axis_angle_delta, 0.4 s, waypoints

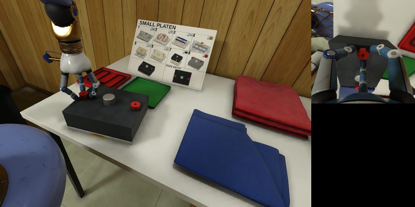R 430 137 99, 1 0 -100, 98 -22 1, 41, tips 0 -28 146, 25 14 146, -25 14 147. Camera 109 -271 416, 74 30 -60, 42 -90 7

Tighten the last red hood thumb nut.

position: 0.0 -0.1 0.1; rotation: -0.01 0.00 1.00 52.1; gripper: 4.2; thumb: 0.0 0.0 0.0; index: 0.1 0.0 0.0; middle: 0.0 0.0 0.0
